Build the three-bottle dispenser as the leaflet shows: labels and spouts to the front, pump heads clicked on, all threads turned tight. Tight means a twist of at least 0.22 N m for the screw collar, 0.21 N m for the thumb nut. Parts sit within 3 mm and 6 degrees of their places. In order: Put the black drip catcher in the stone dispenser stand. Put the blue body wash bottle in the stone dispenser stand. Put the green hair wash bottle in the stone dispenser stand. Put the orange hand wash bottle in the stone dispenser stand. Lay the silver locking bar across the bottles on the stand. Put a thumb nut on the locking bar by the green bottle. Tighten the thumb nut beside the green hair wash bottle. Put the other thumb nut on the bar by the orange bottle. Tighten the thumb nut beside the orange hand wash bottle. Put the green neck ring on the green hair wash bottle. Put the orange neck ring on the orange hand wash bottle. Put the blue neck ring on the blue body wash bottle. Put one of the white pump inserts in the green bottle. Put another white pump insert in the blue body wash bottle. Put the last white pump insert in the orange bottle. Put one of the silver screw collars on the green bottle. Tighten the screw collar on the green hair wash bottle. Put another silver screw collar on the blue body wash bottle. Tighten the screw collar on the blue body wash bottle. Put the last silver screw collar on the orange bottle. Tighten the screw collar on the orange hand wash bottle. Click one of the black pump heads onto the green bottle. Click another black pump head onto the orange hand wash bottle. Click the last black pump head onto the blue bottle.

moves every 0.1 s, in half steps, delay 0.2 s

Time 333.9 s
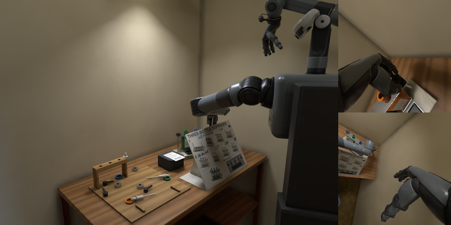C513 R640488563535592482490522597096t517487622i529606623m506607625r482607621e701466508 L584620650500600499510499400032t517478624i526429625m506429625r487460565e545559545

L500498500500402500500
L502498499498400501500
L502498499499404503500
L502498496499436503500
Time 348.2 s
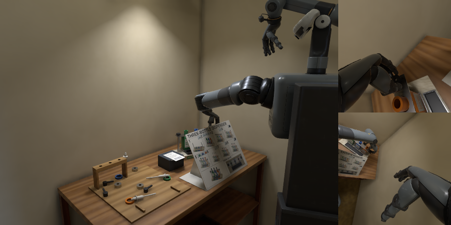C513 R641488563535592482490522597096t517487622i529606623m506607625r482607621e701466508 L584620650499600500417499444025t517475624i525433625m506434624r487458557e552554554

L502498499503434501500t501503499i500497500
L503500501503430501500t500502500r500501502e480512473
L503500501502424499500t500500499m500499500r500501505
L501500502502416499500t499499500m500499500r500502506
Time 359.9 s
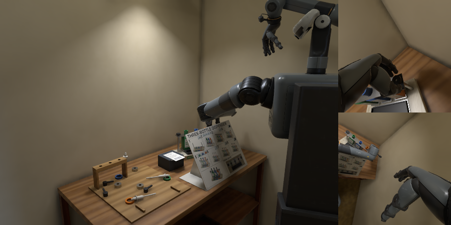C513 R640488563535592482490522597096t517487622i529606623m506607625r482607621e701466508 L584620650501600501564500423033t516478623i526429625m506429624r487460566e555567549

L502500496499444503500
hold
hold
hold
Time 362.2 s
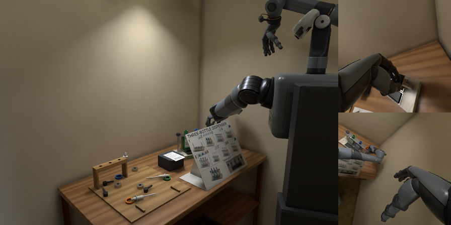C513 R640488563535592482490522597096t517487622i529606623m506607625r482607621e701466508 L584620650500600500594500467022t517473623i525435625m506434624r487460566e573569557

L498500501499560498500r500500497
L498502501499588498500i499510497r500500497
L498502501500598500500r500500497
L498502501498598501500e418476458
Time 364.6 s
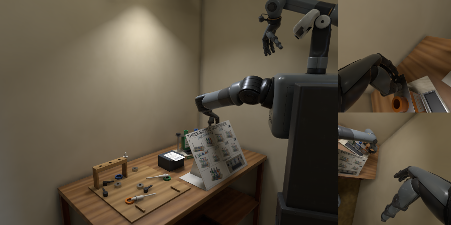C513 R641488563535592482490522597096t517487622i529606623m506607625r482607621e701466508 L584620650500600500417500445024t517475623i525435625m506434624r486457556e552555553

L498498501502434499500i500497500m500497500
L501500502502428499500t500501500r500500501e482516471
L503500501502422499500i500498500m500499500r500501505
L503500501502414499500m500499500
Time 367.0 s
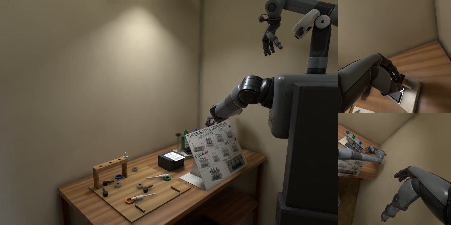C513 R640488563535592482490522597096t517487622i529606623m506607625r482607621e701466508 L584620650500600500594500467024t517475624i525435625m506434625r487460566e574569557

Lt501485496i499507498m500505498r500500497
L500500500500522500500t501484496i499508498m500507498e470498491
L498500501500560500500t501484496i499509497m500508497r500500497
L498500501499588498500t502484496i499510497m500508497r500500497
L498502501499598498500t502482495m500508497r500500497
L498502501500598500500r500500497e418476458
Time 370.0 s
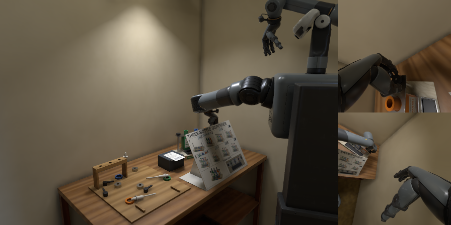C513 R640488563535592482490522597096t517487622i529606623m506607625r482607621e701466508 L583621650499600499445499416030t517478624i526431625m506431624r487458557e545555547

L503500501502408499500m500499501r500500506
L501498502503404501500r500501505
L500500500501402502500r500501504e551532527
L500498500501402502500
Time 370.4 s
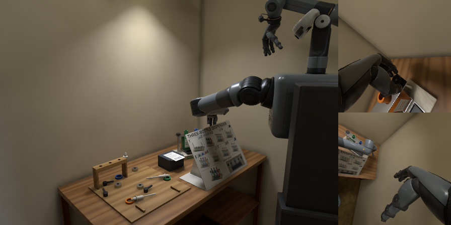C513 R640488563535592482490522597096t517487622i529606623m506607625r482607621e701466508 L584620650501600500504500400032t517478624i526429625m506429624r487459562e545561545

L502498499501402502500r500500501
L502500499500402500500
L502500499498406501500r500500501
L502498496498440501500
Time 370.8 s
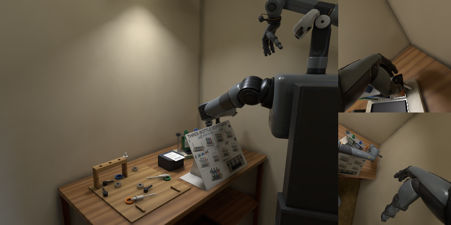C513 R640488563535592482490522597096t517487622i529606623m506607625r482607621e701466508 L584620650501600501570500429032t517478624i526429625m506429625r487460566e558567551

L502498496498478501500
hold
L501500497
hold
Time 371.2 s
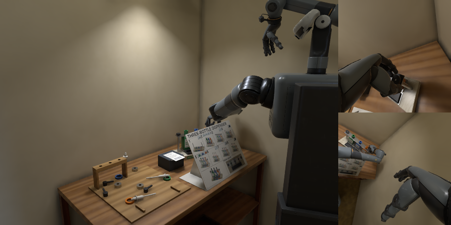C513 R641488563535592482490522597096t517487622i529606623m506607625r482607621e701466508 L584620650500600501594500467032t517478624i526429625m506429625r487460567e572568557

hold
Lt500495500i500505500m500506500
hold
Lt500495500i500505500m500506500
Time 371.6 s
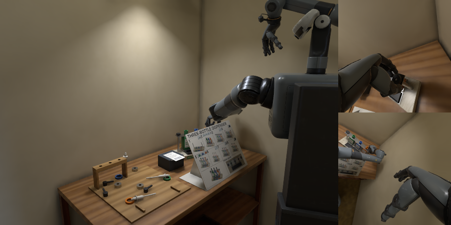C513 R640488563535592482490522597096t517487622i529606623m506607625r482607621e701466508 L584621650500600500594500467032t517478624i526429625m506429625r487460567e573568558

Lt500499500i500505500m500501500
Lt500498500i500501500m500502499
L500500500t501491498i500503499m500505498r500500498
Lt501486496i500505498m500507497r500500497
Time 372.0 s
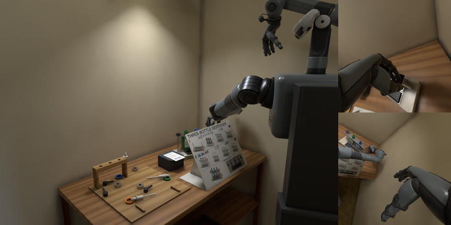C513 R640488563535592482490522597096t517487622i529606623m506607625r482607621e701466508 L584620650500600500594500467024t517475624i525434625m506434625r487460567e573568558

Lr500500497
L500500500500518500500t501487497i499506499m500508498r500500497
L498500501500558500500r500500497e433496474
L498500501500588500500i499507498m500508497r500500497
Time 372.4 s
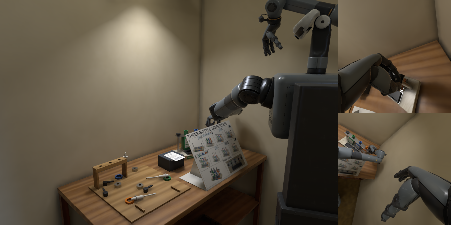C513 R641488563535592482490522597096t517487622i529606623m506607625r482607621e701466508 L584621650500600500594500465021t517473623i525435624m506435625r487460564e573568558

L498502501500596500500t501484496m500508497r500500497
L498502501497598499500t501481495i499507498m500509497r500500497
L498502501497598499500t501480494e431468466
L498502501500600500500r500499498
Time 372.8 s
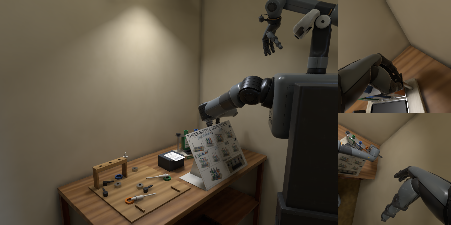C513 R640488563535592482490522597096t517487622i529606623m506607625r482607621e701466508 L584621650500600500555500416021t517474624i525436624m506436625r487460560e556567550

L498504501499598498500t501481494
L497504502499590498500
L497504502499582498500r500499499
L497504502499576498500
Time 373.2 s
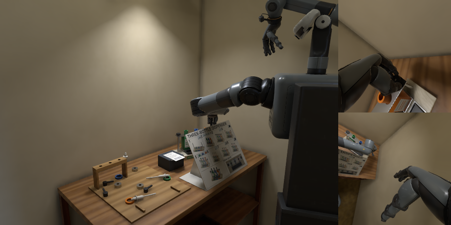C513 R641488562535592482490522597096t517487622i529606623m506607625r482607621e701466508 L584620649499600499484499401021t517473623i525436624m506436625r487459557e544559545

L497504502497570499500
L498504501497566499500
L498504501499566498500
L500504500499556498500
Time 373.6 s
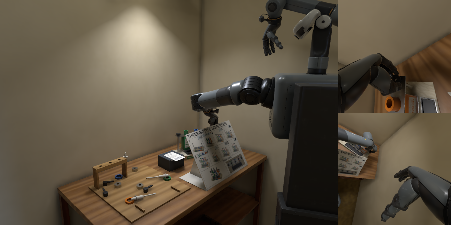C513 R641488562535592483490522597096t517487622i529606623m506607625r482607621e701466508 L584620649499600500434499425021t517473623i525436624m506436625r487458557e545554548

L501504502499530498500
hold
hold
L501504502498500501500
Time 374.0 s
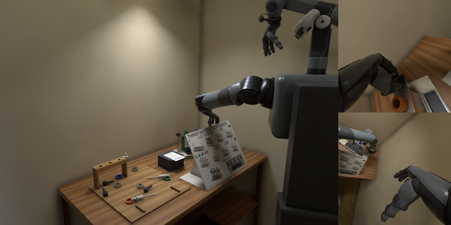C513 R640488563535592482490522597096t517487622i529606623m506607625r482607621e701466508 L584620649501600501414501449021t517473623i525436624m506436625r487458557e552555554

Lt500489498i500504499m500505498r500499500
Lt500498500i500501500m500501500r500499500
Lt500501500i500499500m500499500r500501500
Lt500501500i500498500m500498500r500501500
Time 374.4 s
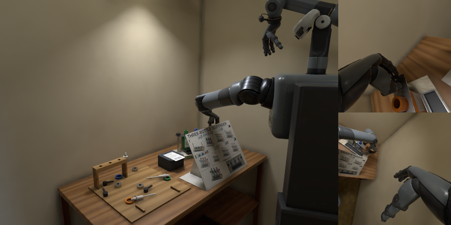C513 R640488563535592482490522597096t517487622i529606623m506607625r482607621e701466508 L584620649500600500414500449021t517474624i525436624m506436625r486458557e552555554

L498504501500488500500t500501500i500497500m500498500
L498502501500464500500t500502500i500497500m500497500
L498500501501444502500t500504500i500495500m500494500r500501503
L500498500501436502500t499503500r500501505
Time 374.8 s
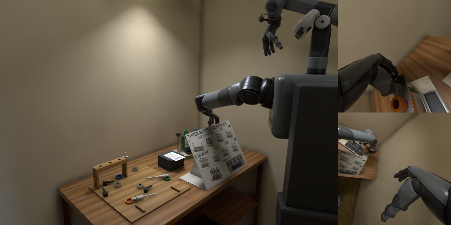C513 R641488563535592482490522597096t517487622i529606623m506607625r482607621e701466508 L584621650500600500418500442026t518476624i525434625m506434625r487458557e552555553

L502498499502432499500t499500500r500500507
L503500501502428499500r500501506e486516478
L503502501502422499500r500500504
L501500502503412501500r500500503
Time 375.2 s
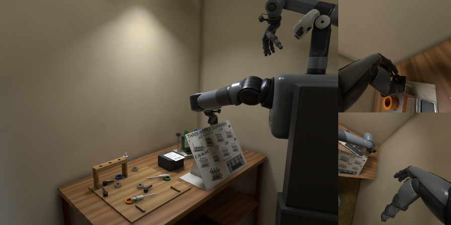C513 R640488563535592482490522597096t517487622i529606623m506607625r482607621e701466508 L584621649500600499455499411033t517479624i526429625m506429625r487459563e544554547

L499500503503408501500
L501498502503404501500
L500498500503400501500
L500498500501400502500
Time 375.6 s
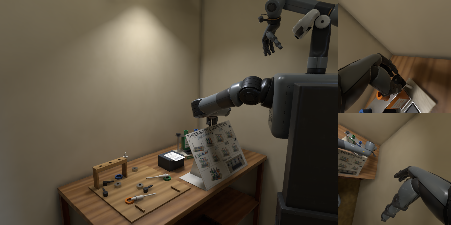C513 R640488563535592482490522597096t517487622i529606623m506607625r482607621e701466508 L584621650501600500519499402033t517478624i526429625m506428625r487459567e546561545

L502500499498402501500
L502500499498402501500
L502498496499418503500
L502498496499456503500
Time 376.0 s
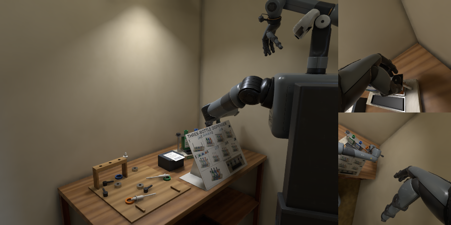C513 R640488563535592482490522597096t517487622i529606623m506607625r482607621e701466508 L584621650501600500581499441033t516478624i526429625m506428625r487459567e561568552

L501500497498486501500
hold
hold
hold
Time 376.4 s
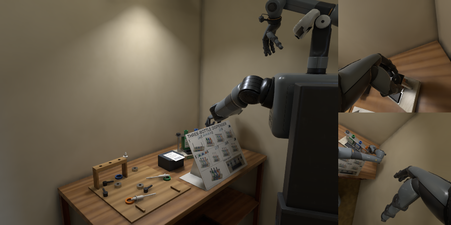C513 R641488563535592482490522597096t517487622i529606623m506607625r482607621e701466508 L584621650500600500595500467033t516478624i526429625m506428625r487459567e573569557

Lt500497500i500501500m500503500
Lt500494500i500505500m500506500
hold
Lt500499500i500505500m500506500
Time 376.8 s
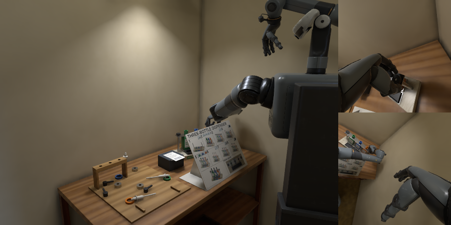C513 R640488563535592482490522597096t517487622i529606623m506607625r482607621e701466508 L584621650500600500594500467030t517476624i526430625m506430625r487459567e573568558

Li500505500m500506500
Lt501489497i500505499m500505498r500500499
Lt503474492i499510497m500510495r500500497
Lt505462484i499516494m500515492
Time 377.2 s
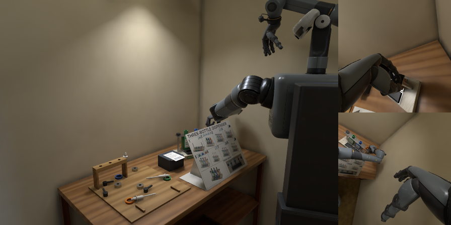C513 R640488563535592482490522597096t517487622i529606623m506607625r482607621e701466508 L584621650500600500594500467024t516476624i525435625m506436626r487459567e573568558

L500498500501502502500t505463484i499516494m500516492r500500497
L498498501500536500500t505463484i499518493m500517492r500500497e456498483
L497500502499578498500r500500497
L497500502499600498500r500500497
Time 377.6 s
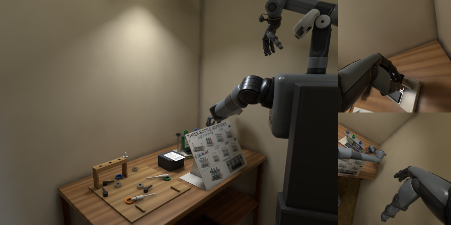C513 R641488563535592482490522597096t517487622i529606623m506607625r482607621e701466508 L584621650500600500593500463020t516472623i525435625m506436625r487459563e573569557

L497500502500606500500r500500497e407478455
L498502504500608500500
L499502503499604498500r500499498
L498500504500570500500
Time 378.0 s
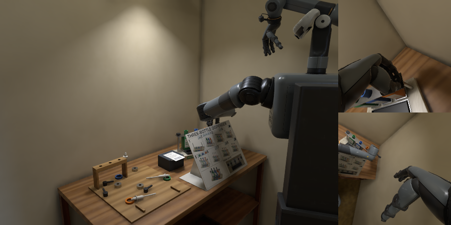C513 R640488562535592483490522597096t517487622i529606623m506607625r482607621e701466508 L584621649500600500543500410020t516472623i525436624m506437624r487459559e554566549

hold
L499500503502506499500t504463484r500499499
hold
hold
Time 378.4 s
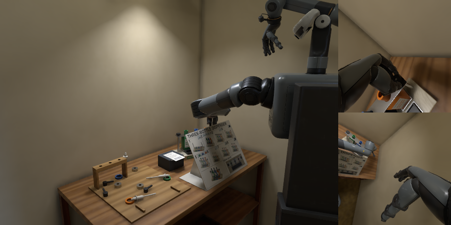C513 R640488563535592482490522597096t517487622i529606623m506607625r482607621e701466508 L584621649500600500504500400019t518472623i525436624m506438624r487458558e546562545

L500500504500526500500
L500500504498548501500
L500500504500536500500
hold
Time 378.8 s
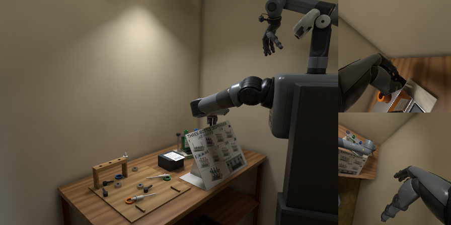C513 R640488563535592482490522597096t517487622i529606623m506607625r482607621e701466508 L584621649500600500491500400019t518472623i525435624m506438624r486458557e545561544

Lt502463484m500513494
L501500502500502500500
hold
hold
